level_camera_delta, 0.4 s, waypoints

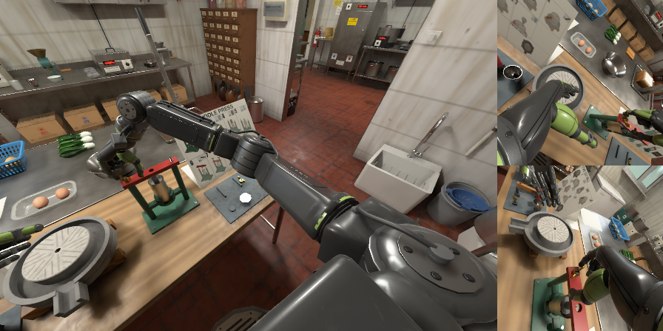R -358 366 353, 0 100 -1, -99 0 -16, 33, tips 15 14 124, 16 81 126, 6 44 74, -10 40 66, -22 39 60. L -453 337 162, 42 46 78, 84 -51 -15, 96, tips 15 12 123, 21 -106 124, 4 -106 125, -13 -107 122, -28 -104 102. Base. Camera 607, 0 68 73, 100 0 0

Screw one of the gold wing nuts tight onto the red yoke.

R493502499500500500482t500512500i499488500m500500500r500500500l501500500 L499500500 B500500500
